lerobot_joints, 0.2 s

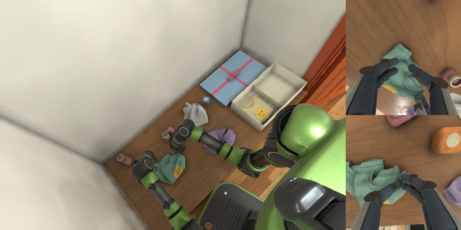R joints -2 1 103 39 -87 115, 492 -133 68, 1 3 -100, -33 -94 -3, 0, tips 0 -9 145, 12 3 147, -12 3 146. L joints -19 14 93 22 -73 146, 566 14 102, 0 0 -100, 60 -80 0, 20, tips 0 19 146, 12 -18 147, -12 -19 147. Torso joints 635. Base. Camera 185 80 1257, 35 -29 -89, -83 -54 -15
{"right_j1.pos": -2.1, "right_j2.pos": 0.9, "right_j3.pos": 103.1, "right_j4.pos": 38.5, "right_j5.pos": -86.7, "right_j6.pos": 115.4, "right_grip.pos": 0, "right_thumb_x.pos": 0.0, "right_thumb_y.pos": -9.3, "right_thumb_z.pos": 145.1, "right_index_x.pos": 11.5, "right_index_y.pos": 3.4, "right_index_z.pos": 147.0, "right_middle_x.pos": -11.5, "right_middle_y.pos": 3.0, "right_middle_z.pos": 146.0, "left_j1.pos": -18.8, "left_j2.pos": 14.0, "left_j3.pos": 92.9, "left_j4.pos": 22.3, "left_j5.pos": -73.4, "left_j6.pos": 145.7, "left_grip.pos": 16, "left_thumb_x.pos": 0.0, "left_thumb_y.pos": 19.1, "left_thumb_z.pos": 145.6, "left_index_x.pos": 11.5, "left_index_y.pos": -18.1, "left_index_z.pos": 146.9, "left_middle_x.pos": -11.5, "left_middle_y.pos": -18.6, "left_middle_z.pos": 146.9, "t1.pos": 635.4, "forward.pos": 0.0, "left.pos": 0.0, "turn_left.pos": 0.0}

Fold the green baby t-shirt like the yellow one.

{"right_j1.pos": -2.0, "right_j2.pos": 0.9, "right_j3.pos": 103.2, "right_j4.pos": 38.5, "right_j5.pos": -86.7, "right_j6.pos": 115.4, "right_grip.pos": 0, "right_thumb_x.pos": 0.0, "right_thumb_y.pos": 14.1, "right_thumb_z.pos": 132.4, "right_index_x.pos": 11.5, "right_index_y.pos": -15.0, "right_index_z.pos": 137.1, "right_middle_x.pos": -11.5, "right_middle_y.pos": -13.7, "right_middle_z.pos": 136.8, "left_j1.pos": -20.0, "left_j2.pos": 13.6, "left_j3.pos": 92.4, "left_j4.pos": 20.6, "left_j5.pos": -72.1, "left_j6.pos": 147.5, "left_grip.pos": 18, "left_thumb_x.pos": 0.0, "left_thumb_y.pos": 19.5, "left_thumb_z.pos": 145.5, "left_index_x.pos": 11.5, "left_index_y.pos": -18.7, "left_index_z.pos": 146.8, "left_middle_x.pos": -11.5, "left_middle_y.pos": -19.6, "left_middle_z.pos": 146.9, "t1.pos": 635.3, "forward.pos": 0.0, "left.pos": 0.2, "turn_left.pos": 0.0}
